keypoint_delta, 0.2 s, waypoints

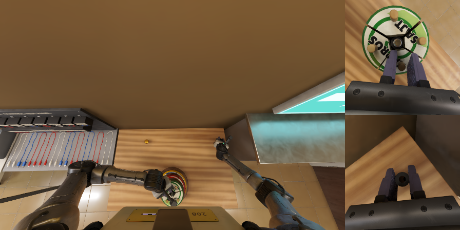R 395 959 152, 31 71 63, 90 0 -44, 23. L -32 737 -157, 29 87 -41, -81 0 -58, 22. Base. Head 0 69. Camera 1878, 0 93 36, 100 0 0

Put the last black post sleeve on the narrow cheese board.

R500500499521500491480500511 L500500500497499497504499503 B500500500 E499500
